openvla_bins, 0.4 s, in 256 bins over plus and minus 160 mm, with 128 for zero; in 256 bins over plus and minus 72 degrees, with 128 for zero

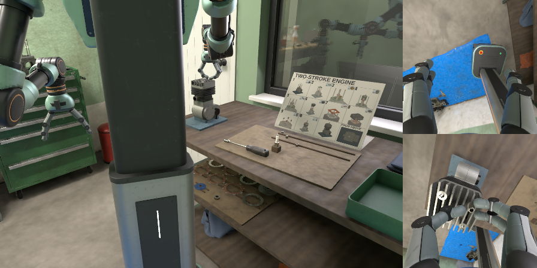R 45 -290 1423, 2 92 39, 92 13 -36, 13, tips 0 -15 129, 12 14 131, -12 14 130. L -489 -4 984, 3 92 39, 96 -13 23, 126, tips 0 75 145, 12 -74 147, -12 -74 147. Base. Camera 540, -2 -92 -40

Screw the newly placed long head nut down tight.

128 129 127 126 47 93 26 128 128 128 128 128 128 128 128 128 128 128 128 128 128 128 255 128 128 128 128 128 128 128 128 128 128 128 128
